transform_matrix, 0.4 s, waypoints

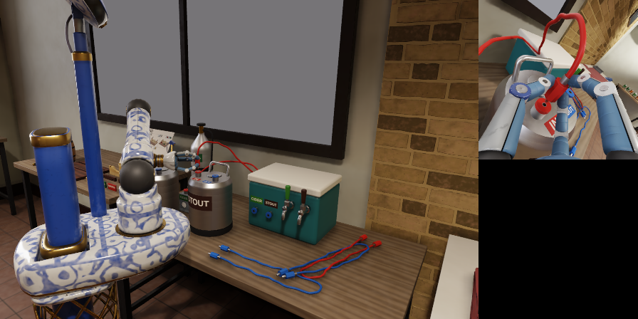R 382 403 330, 94 -35 -2, -34 -94 8, 22, tips 0 -13 150, 16 14 148, -15 17 147. Base. Camera -76 -1045 752, 41 87 -26, 91 -42 1
matrix: 0.041 -0.343 0.938 0.382 0.068 -0.936 -0.346 0.403 0.997 0.078 -0.015 0.330; gripper: 0.022; thumb: 0.000 -0.013 0.150; index: 0.016 0.014 0.148; middle: -0.015 0.017 0.147
base: 0.000 0.000 0.000

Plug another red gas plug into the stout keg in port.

matrix: 0.038 -0.344 0.938 0.382 0.068 -0.936 -0.346 0.402 0.997 0.077 -0.012 0.327; gripper: 0.019; thumb: 0.000 0.023 0.124; index: 0.014 -0.009 0.141; middle: -0.009 -0.010 0.139
